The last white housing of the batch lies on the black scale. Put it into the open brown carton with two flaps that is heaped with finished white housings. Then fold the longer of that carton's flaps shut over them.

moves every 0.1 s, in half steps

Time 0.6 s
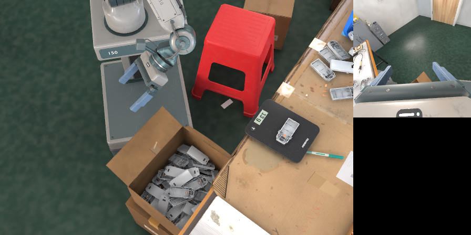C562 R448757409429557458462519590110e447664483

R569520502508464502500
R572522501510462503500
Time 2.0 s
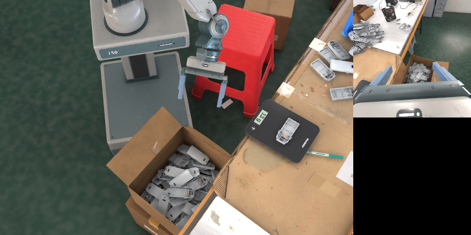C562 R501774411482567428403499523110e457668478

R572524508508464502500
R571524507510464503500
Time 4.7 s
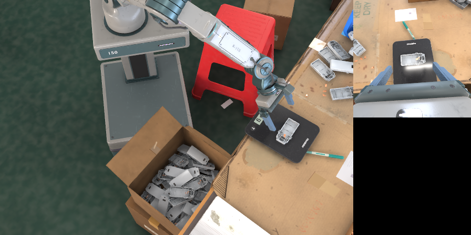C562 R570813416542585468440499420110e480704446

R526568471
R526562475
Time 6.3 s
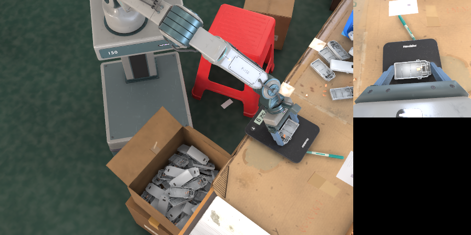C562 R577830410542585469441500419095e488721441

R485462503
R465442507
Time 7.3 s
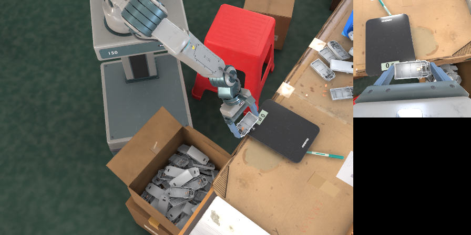C562 R538825415538586467435500424095e462704437

R405556514500506500500
R408562513500506500500
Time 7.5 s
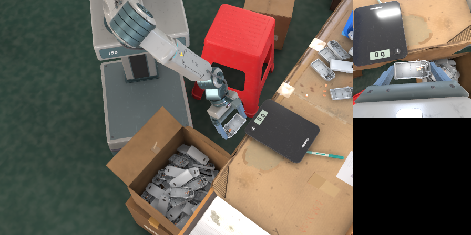C562 R528831417538586466433500426095e455709432

R410566513502506501500
R413570512501506503500
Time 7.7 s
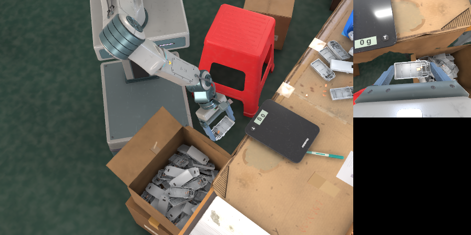C562 R519838418537586466431500427095e448715427

R415572513501506503500
R415574513502506501500
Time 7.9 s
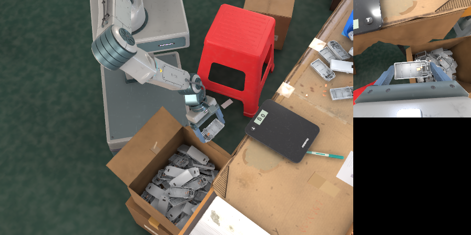C562 R510845419536587465430500429095e441722424

R416572511500506500500
R418570512500506500500
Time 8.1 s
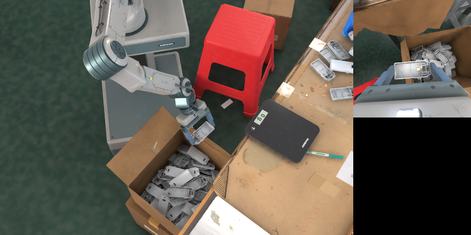C562 R501853421535587465428500430095e434730421

R425564511499506502500e432568488
R442550508e428566495
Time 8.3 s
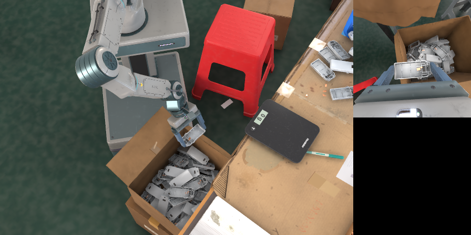C562 R493860422534587464427500432095e427737420

R459534506e425562502
R479518502e449538503
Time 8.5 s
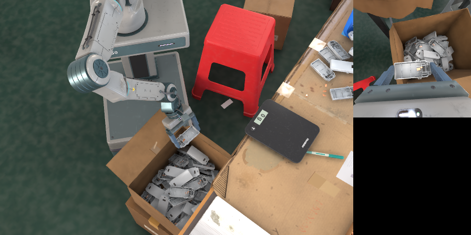C562 R489864422534587463427500432095e419744420

Re479518502
hold
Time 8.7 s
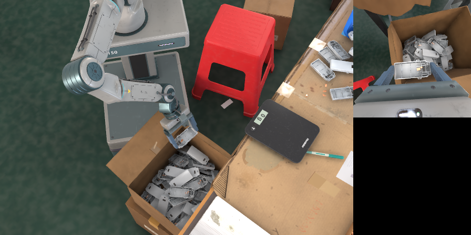C562 R488864422534587463427500432095e416746420

hold
hold
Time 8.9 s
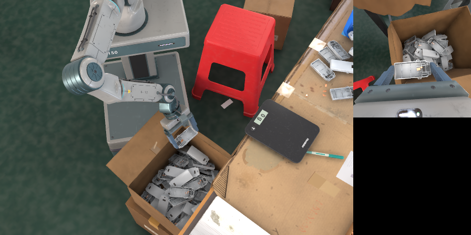C562 R488864422534587463426500432095e416746420

hold
R499508484
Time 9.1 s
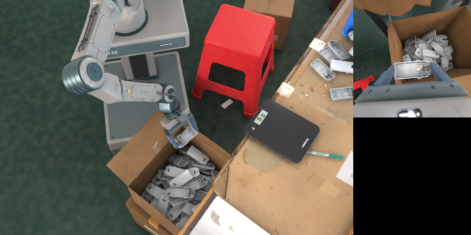C562 R488864422534587463427500432095e416746420

R499520463e486518502
R499534441e479532502
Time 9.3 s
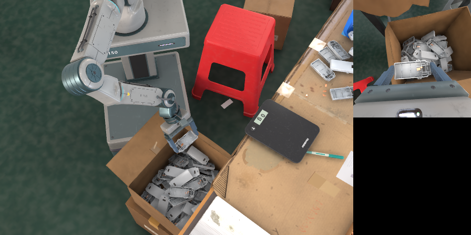C562 R488867417533587463427500432095e415748420

R498542425e476542503
R498546416
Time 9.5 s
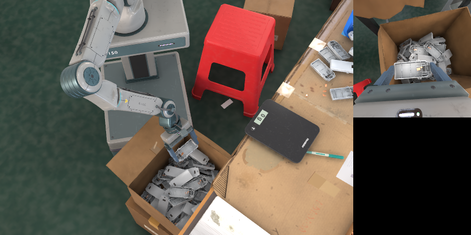C562 R488872409533587463426500432095e413752420

R497550413
R498552411e496554503
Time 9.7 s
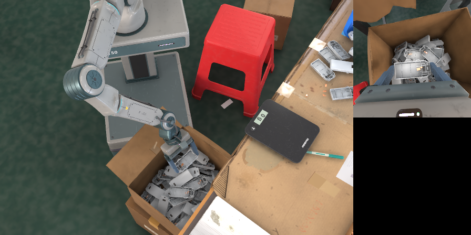C562 R488878400533587463427500432095e414755420

R496556415e498562504
R495558426e515554501
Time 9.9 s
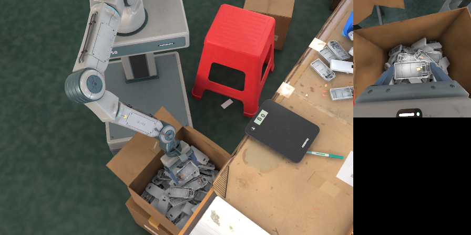C562 R488884391534587464427500432095e414762420

R501558442500500500500e521554502
R500550460e508552506
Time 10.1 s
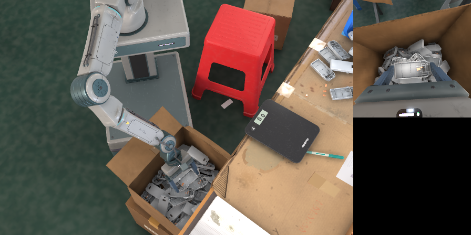C562 R488890385533587464427500432095e416767421

R498538474
R498530486
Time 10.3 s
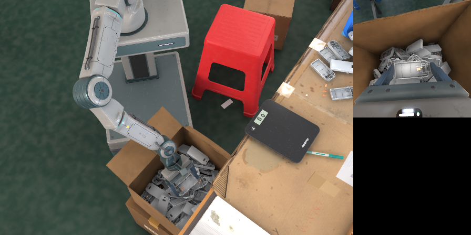C562 R488894383534587464426500432095e417771421

R498524490
R498514495
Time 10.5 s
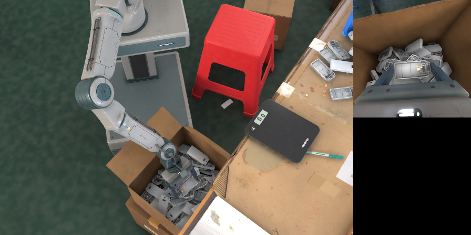C562 R488896382533587464426500432095e418774421

R499504497
hold
hold
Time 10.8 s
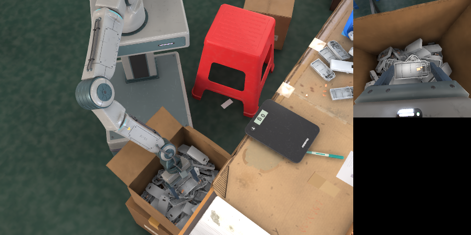C562 R488896382533587464426500432095e418774422

R500500500500500500515
hold
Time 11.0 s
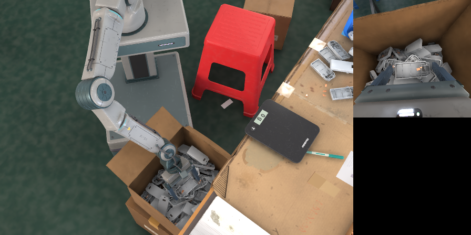C562 R488896382533587464426500432110e418774422

hold
hold
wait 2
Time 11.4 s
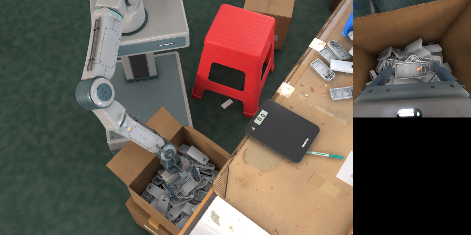C562 R488896382533587464426500432110e418774422

R493480510
R481458519
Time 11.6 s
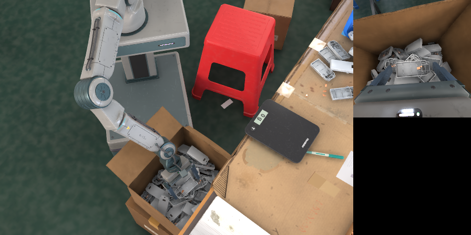C562 R487894383533587464426500432110e417773421

R465436534
R454426546502498501500
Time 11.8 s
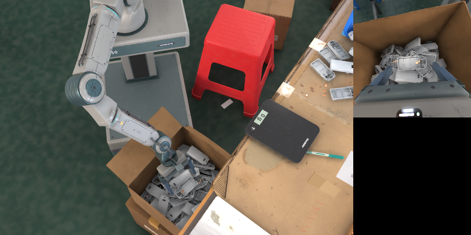C562 R482887387533587464426500432110e412768422

R445422555502496501500e410440521
R438428560502496501500e399454534
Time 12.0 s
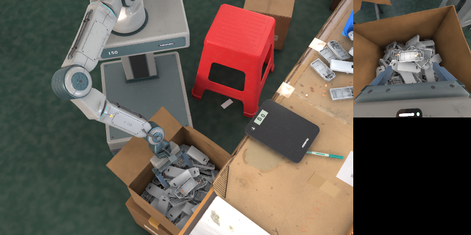C562 R477878393534587464428500431110e403761423

R430438567502494501500e394460545
R427444568502494501500
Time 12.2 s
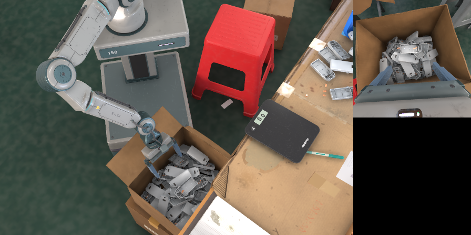C562 R469872400534587465429500430110e392757428

R423452571502494501500e393476564
R422454573502494501500
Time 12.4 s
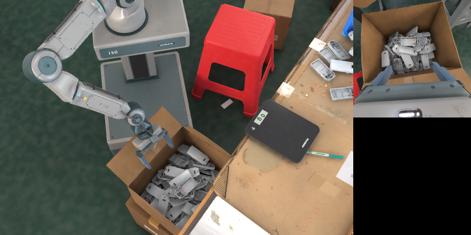C562 R461866407534588467430500428110e381753434

R420458573502496501500e395484586
R420462573501494503500e402486594
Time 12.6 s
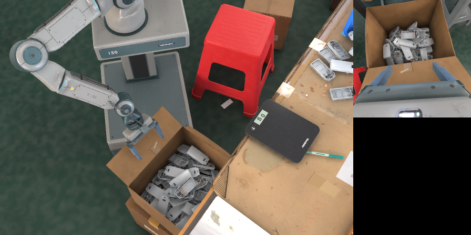C562 R452862415534588467431500427110e371751443

R418468577504494502500e405490606
R416476576504494502500e412490615
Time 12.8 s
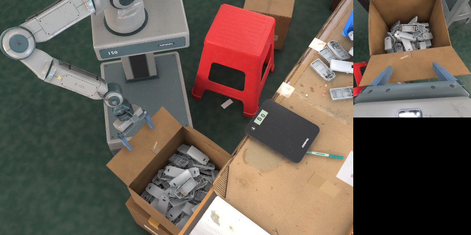C562 R444859423535589469433500426110e360750454

R416494576e423502620
R424512569e440510609
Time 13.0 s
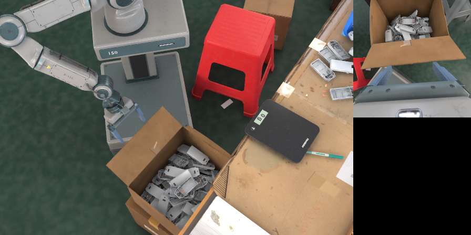C562 R435858431535589469434500425110e352750467

R463548537500498500500
R503576499e500576500
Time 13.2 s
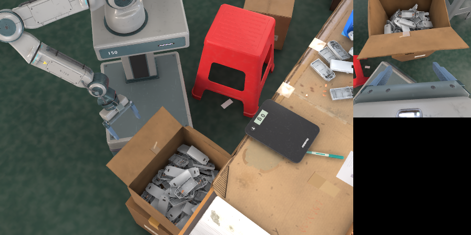C562 R432864434535588469435500424110e348753474

R521574481e512580481
R517552484502500501500e513558484
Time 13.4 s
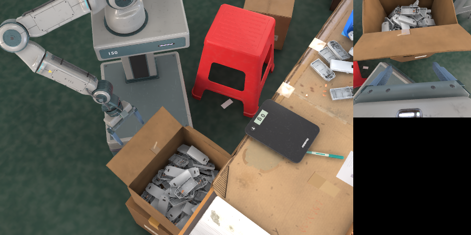C562 R435871431535589470435500424110e349762472

R508526493e510530489
Re503506495
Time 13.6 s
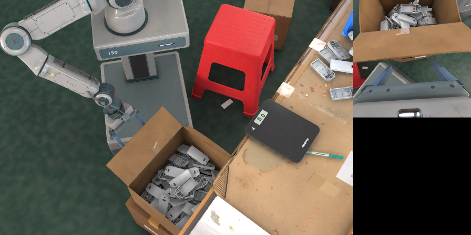C562 R435874431535589470435500424110e350766471

hold
hold
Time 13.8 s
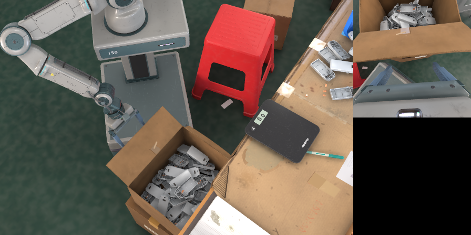C562 R435874431535589470435500424110e350766471

R512486490
R521472481
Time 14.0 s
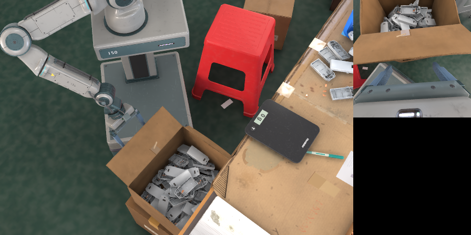C562 R437872430535589470435500424110e350765470

R525462477
R527456478
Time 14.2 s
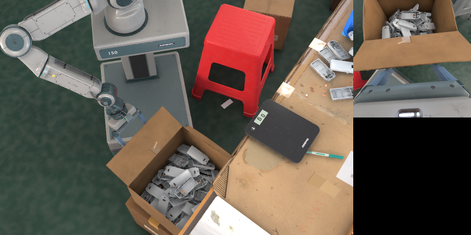C562 R439868427535589470435500424110e352762466

R535448471
R544446462e525464456
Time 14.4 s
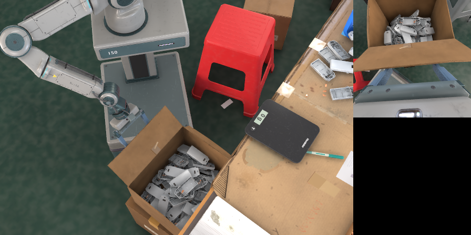C562 R443862424535589470435500424110e354758462

R552450455
R557460450
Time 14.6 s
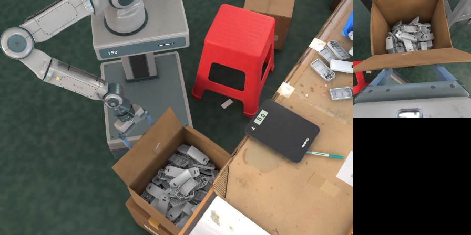C562 R449857419535589470435500424110e357754457

R561474446498500499500
R564490445
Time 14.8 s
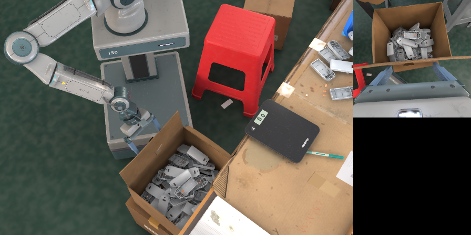C562 R455855414535589470435500424110e363752450

R564506445497500496500
R561520446e548538455
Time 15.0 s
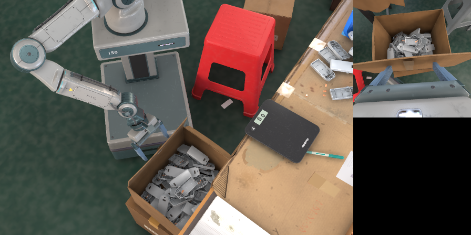C562 R462856408536588469435500424110e368754444

R557536450e544554462
R550548456498500499500e544556466
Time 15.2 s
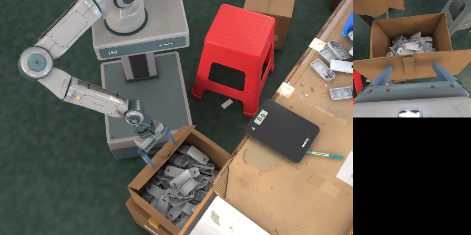C562 R468860403536588469435500424110e373759440

R542558463496500498500
R532560472
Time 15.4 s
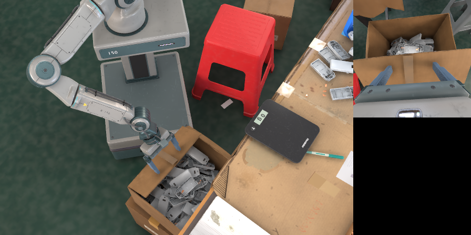C562 R472867399537587468435500424110e378765437

R520552483
R512538490
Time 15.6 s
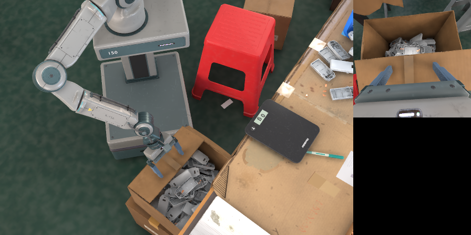C562 R474872398537587468435500424110e381770436

R505528496
R504524497
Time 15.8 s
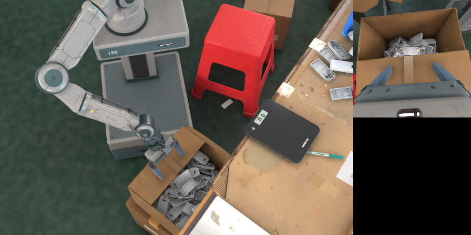C562 R474875397537587468435500424110e383772435

R501514498
hold
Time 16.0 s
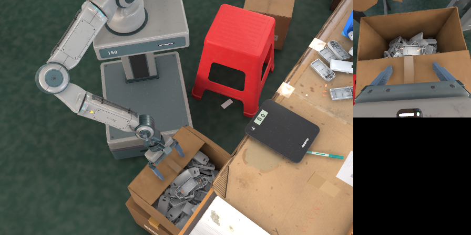C562 R474875397538587469435500424110e383773435

hold
hold
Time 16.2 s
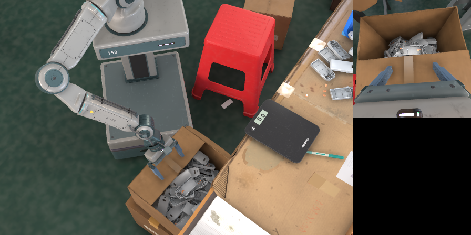C562 R474875397537587469435500424110e383772435

hold
hold
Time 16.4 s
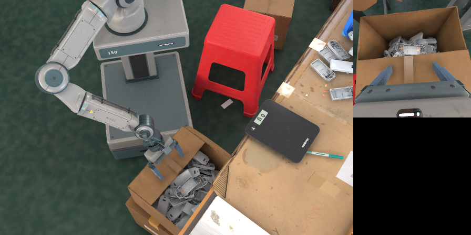C562 R474875398537587469435500424110e383772435

R505508496
R505512494
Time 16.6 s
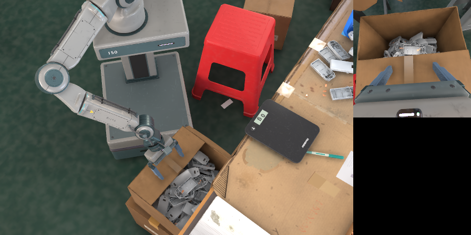C562 R474875398537587469435501424110e383772435

R505514494
R505514494
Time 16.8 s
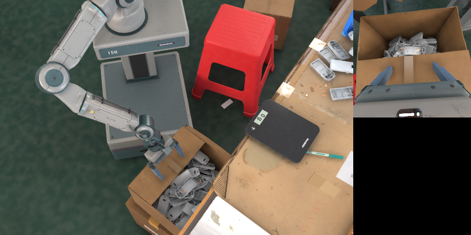C562 R474875397537587469435501424110e383772435

hold
hold
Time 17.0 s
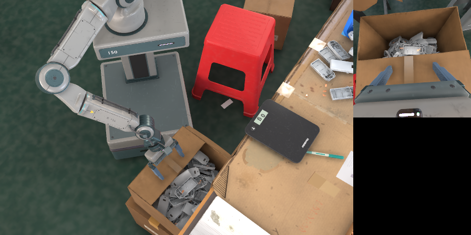C562 R474875397537587469435500424110e383772435

hold
R502496496e495510506
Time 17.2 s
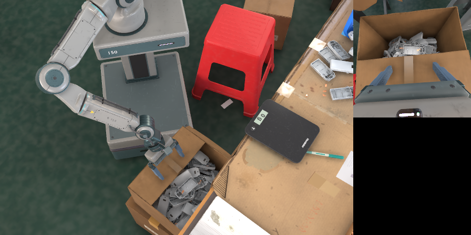C562 R474875397537588469435501424110e384772435

R501476498
R496444503498502499500
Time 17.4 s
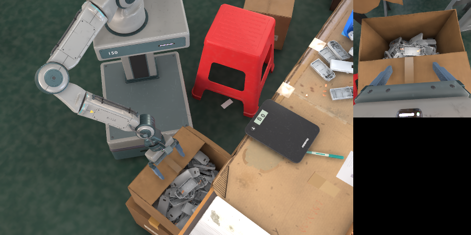C562 R475872397537587469435500424110e383772435

R491424509
R488420510e479432505
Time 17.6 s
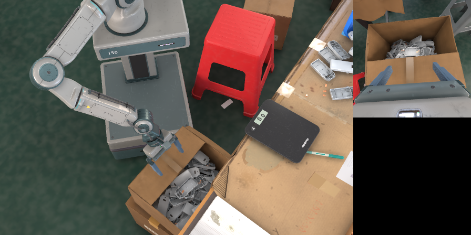C562 R473863398537587468435500424110e381765435

R489424508e480436508
R492440507e485450508
